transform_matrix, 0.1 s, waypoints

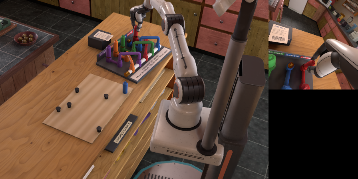R 469 -755 120, 0 0 -100, 71 -71 0, 10, tips 22 44 177, 23 87 179, 9 63 98, -14 59 88, -31 57 79. Base. Camera 83 1125 1234, 15 -74 -65, -97 -23 5
matrix: 0.706 0.709 -0.003 0.469 0.709 -0.706 -0.003 -0.755 -0.004 0.000 -1.000 0.120; gripper: 0.010; thumb: 0.022 0.044 0.177; index: 0.023 0.087 0.179; middle: 0.009 0.063 0.098; ring: -0.014 0.059 0.088; little: -0.031 0.057 0.079
base: 0.000 0.000 0.000

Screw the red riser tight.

matrix: 0.708 0.706 -0.002 0.470 0.706 -0.708 0.000 -0.755 -0.002 -0.001 -1.000 0.120; gripper: 0.016; thumb: 0.025 0.039 0.176; index: 0.021 0.092 0.178; middle: 0.009 0.063 0.097; ring: -0.014 0.059 0.087; little: -0.030 0.057 0.079
